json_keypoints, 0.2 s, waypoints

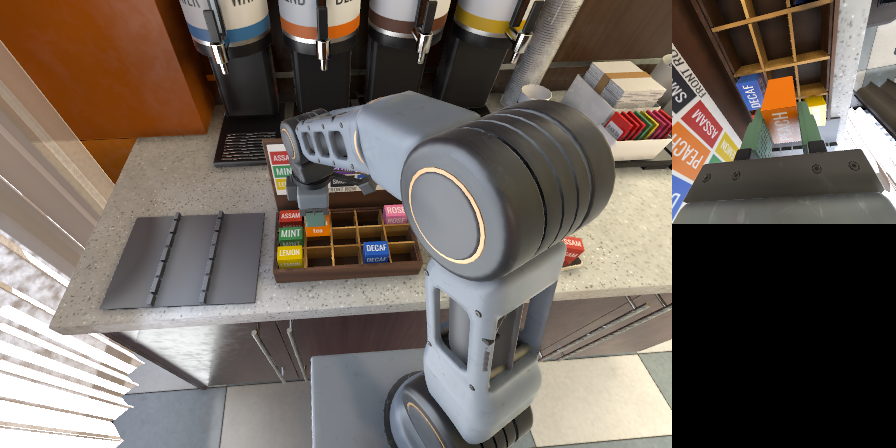R 424 174 141, 0 0 -100, -100 1 0, 32. Base. Head -4 53. Camera 14 161 646, 60 -4 -80, -7 -100 0
{"arm": {"points": [423.9, 173.8, 261.4, 450.2, 173.4, 141.5, 397.9, 173.8, 141.4]}, "base": [0.0, 0.0, 0.000], "head": [-0.071, 0.925]}

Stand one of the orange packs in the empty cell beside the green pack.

{"arm": {"points": [424.8, 172.7, 246.4, 450.2, 173.3, 126.4, 399.9, 173.8, 126.3]}}
